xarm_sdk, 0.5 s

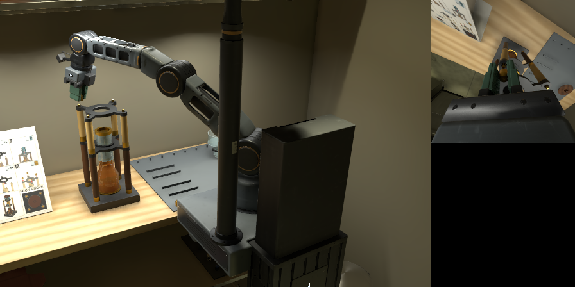R 580 360 381, 21 15 -97, 57 -82 0, 17. Base. Camera -929 735 880, 78 -47 -41, -51 -86 2
arm.set_servo_cartesian([580.0, 360.4, 380.7, -179.9, -15.0, 34.7])
arm.set_gripper_position(157)
base.move(0.0, 0.0, 0.0)

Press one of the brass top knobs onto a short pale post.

arm.set_servo_cartesian([582.3, 363.3, 378.2, -179.8, -15.2, 34.8])
arm.set_gripper_position(4)
base.move(-0.1, 0.0, 0.0)
